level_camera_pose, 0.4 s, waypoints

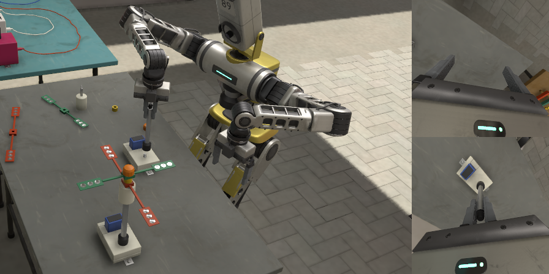R -44 959 1388, 0 100 1, 100 0 0, 15. L 226 995 1193, 0 100 0, 73 0 -68, 110. Base. Camera 1177, 9 59 80, 99 -15 0
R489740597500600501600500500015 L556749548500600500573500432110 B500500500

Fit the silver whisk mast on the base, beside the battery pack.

R489743596500600501600500500001
